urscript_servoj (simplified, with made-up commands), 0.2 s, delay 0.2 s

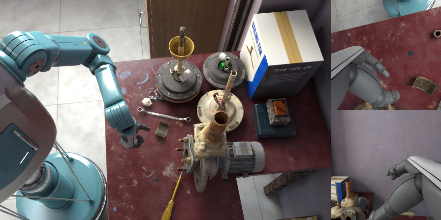R joints 59 46 -26 119 -86 57 -142, 425 -83 556, -12 79 -60, 81 43 40, 96, tips 15 -12 123, 21 106 124, 4 106 125. L joints -6 43 -9 128 30 -93 -66, 318 365 140, 25 65 -72, -6 75 66, 20, tips 15 -22 124, 15 -72 125, 6 -44 74. Torso joints 397. Camera 633 92 1256, -26 32 -91, 78 63 0
right: servoj([1.0288, 0.7986, -0.4576, 2.0825, -1.4936, 0.9948, -2.4835])
right: rq_move(0)
right: set_thumb([0.015, -0.012, 0.123])
right: set_index([0.021, 0.106, 0.124])
right: set_middle([0.004, 0.106, 0.125])
left: servoj([-0.1126, 0.7553, -0.1566, 2.2298, 0.5316, -1.6183, -1.1553])
left: rq_move(201)
left: set_thumb([0.015, -0.022, 0.124])
left: set_index([0.015, -0.072, 0.125])
left: set_middle([0.006, -0.044, 0.074])
set_torso([0.397])

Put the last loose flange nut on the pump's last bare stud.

right: servoj([1.0305, 0.7986, -0.4578, 2.0826, -1.4940, 0.9955, -2.4821])
left: servoj([-0.3234, 0.7051, 0.0887, 2.2340, 0.7209, -1.4865, -1.0882])
left: rq_move(202)
left: set_thumb([0.016, -0.022, 0.124])
left: set_index([0.015, -0.071, 0.125])
left: set_middle([0.006, -0.043, 0.073])
